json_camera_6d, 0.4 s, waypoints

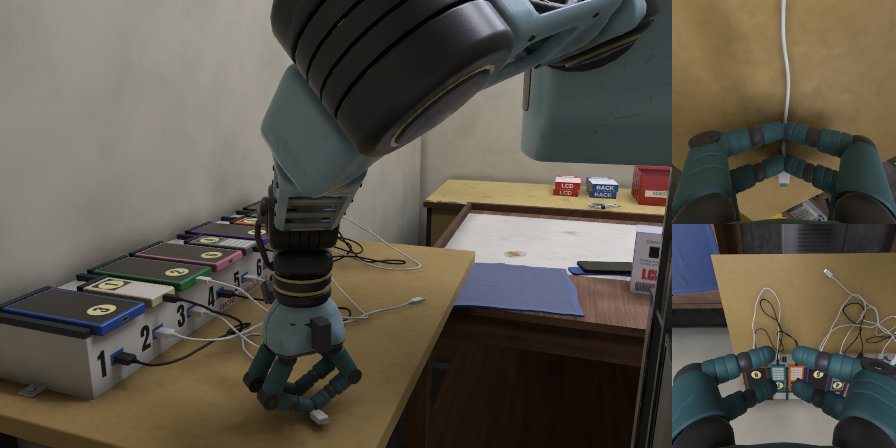R 85 -176 1011, -6 96 27, -36 23 -91, 13, tips 19 -15 109, 19 15 109, -19 15 109, -19 -15 109. L -36 204 629, -1 96 26, 86 -13 49, 0, tips 19 6 109, 19 -6 109, -19 -6 109, -19 6 109. Base. Camera 1199, -1 -97 -24
{"right": {"position": [0.085, -0.176, 1.011], "rotation": [0.932, 0.149, -0.331, -0.358, 0.229, -0.905], "gripper": 0.013, "thumb": [0.019, -0.015, 0.109], "index": [0.019, 0.015, 0.109], "middle": [-0.019, 0.015, 0.109], "ring": [-0.019, -0.015, 0.109]}, "left": {"position": [-0.036, 0.204, 0.629], "rotation": [-0.509, -0.233, 0.829, 0.861, -0.126, 0.493], "gripper": 0.000, "thumb": [0.019, 0.006, 0.109], "index": [0.019, -0.006, 0.109], "middle": [-0.019, -0.006, 0.109], "ring": [-0.019, 0.006, 0.109]}, "base": [0.000, 0.000, 0.000]}

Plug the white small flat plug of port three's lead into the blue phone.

{"right": {"position": [0.085, -0.176, 1.011], "rotation": [0.932, 0.149, -0.331, -0.358, 0.229, -0.905], "gripper": 0.013, "thumb": [0.019, -0.015, 0.109], "index": [0.019, 0.014, 0.109], "middle": [-0.019, 0.015, 0.109], "ring": [-0.019, -0.014, 0.109]}, "left": {"position": [-0.036, 0.180, 0.623], "rotation": [-0.509, -0.234, 0.828, 0.861, -0.126, 0.493], "gripper": 0.000, "thumb": [0.019, 0.001, 0.106], "index": [0.019, 0.000, 0.104], "middle": [-0.019, 0.000, 0.105], "ring": [-0.019, 0.000, 0.105]}, "base": [0.000, 0.000, 0.000]}
